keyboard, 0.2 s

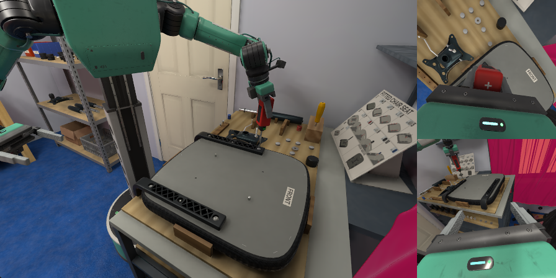R -487 294 455, 96 26 -7, -8 1 -100, 110. L 213 270 653, 34 94 6, 17 0 -99, 42. Base. Camera 523, -1 51 86, 100 1 0

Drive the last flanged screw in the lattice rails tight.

R> a1 L> f2 x10
